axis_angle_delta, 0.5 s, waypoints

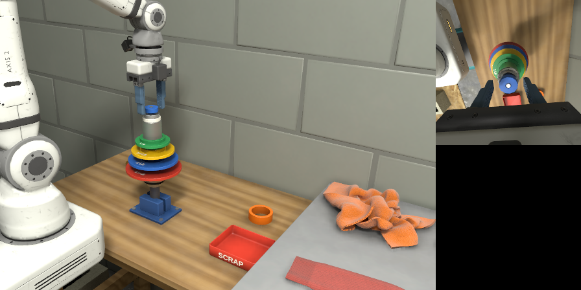R 385 -59 312, 0 0 -100, 100 -8 0, 58. Camera -396 -773 643, 77 50 -38, 55 -83 2

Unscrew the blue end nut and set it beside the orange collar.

position: 0.0 -0.1 -0.3; rotation: 0.13 -0.99 -0.04 0.1; gripper: 0.0
